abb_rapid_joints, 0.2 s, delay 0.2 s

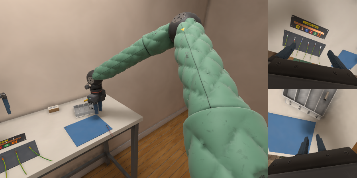R joints -45 132 21 96 118 -58 6, 785 -507 54, 0 -1 -100, 29 -96 1, 26. L joints 95 14 -85 73 92 -97 59, 899 -69 179, 0 0 -100, 0 -100 0, 110. Torso joints 532. Camera 125 -74 527, 60 -69 -40, -75 -66 1
T_ROB_R: MoveAbsJ [-45.3,131.9,21.1,96.4,118.1,-57.9,5.6], vmax, fine, tool0;
T_ROB_R: g_MoveTo 25.8;
T_ROB_L: MoveAbsJ [94.7,14.3,-84.5,73.1,92.0,-97.4,59.0], vmax, fine, tool0;
T_ROB_L: g_MoveTo 110.0;
Set_torso [532.4];

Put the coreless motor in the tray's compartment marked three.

T_ROB_R: MoveAbsJ [-40.3,132.6,15.3,102.8,118.3,-54.6,24.3], vmax, fine, tool0;
T_ROB_R: g_MoveTo 22.8;
